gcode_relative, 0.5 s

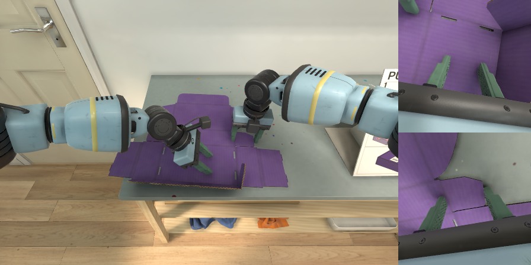R 591 -152 14, 0 5 -100, -8 -100 -5, 66. L 494 -26 18, -4 -59 -81, -100 6 0, 49. Base. Head 0 50. Camera 180 0 528, 65 0 -76, 0 -100 0

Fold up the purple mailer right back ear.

T1 G91 G1 X0.3 Y2.8 Z15.5 A0.0 B0.0 C0.0 S65.2
T2 G91 G1 X-0.8 Y0.4 Z-0.2 A0.0 B0.0 C0.0 S49.6
